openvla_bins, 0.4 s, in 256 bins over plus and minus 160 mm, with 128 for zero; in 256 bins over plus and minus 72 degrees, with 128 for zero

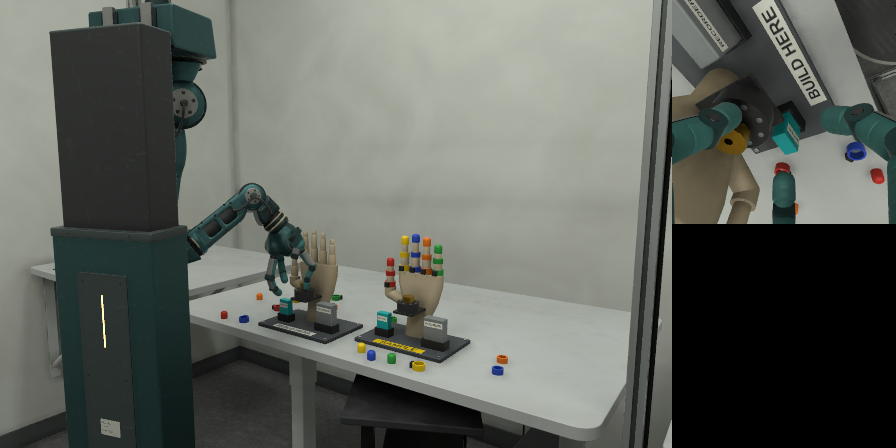R -119 152 1372, 7 93 36, -99 1 15, 63, tips 0 -43 153, 33 19 152, -33 19 153. Base. Camera 459, 0 -99 -14

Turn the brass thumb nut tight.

122 126 144 128 128 128 100 128 131 128 128 128 128 128 128 128 128 128 128
